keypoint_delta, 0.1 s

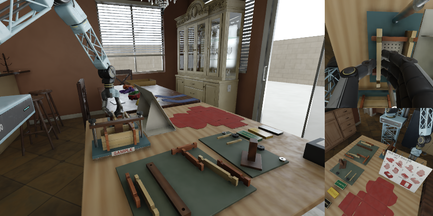R -348 344 1056, 2 100 1, 93 -2 37, 8, tips 0 -17 176, 30 13 179, 0 14 178, -30 15 178. Base. Camera 439, -1 29 96, 100 4 0

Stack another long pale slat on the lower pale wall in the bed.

R499500498510501506495501500t500508497i500494498m500495498r500495498 B500500500
